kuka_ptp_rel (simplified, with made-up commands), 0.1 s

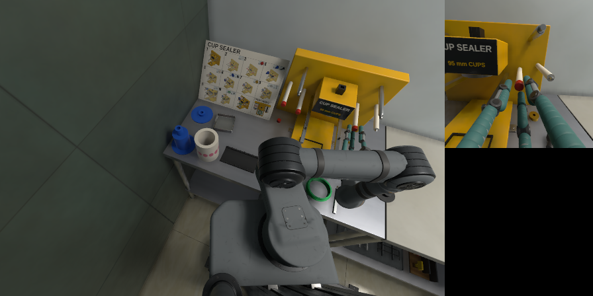R joints -8 102 82 105 71 113 -89, 468 -386 174, 93 -38 0, -27 -65 71, 31. Torso joints 826. Base. Head -1 60. Camera 7 168 843, 50 -1 -87, -2 -100 0

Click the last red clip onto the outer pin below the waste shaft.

; hold
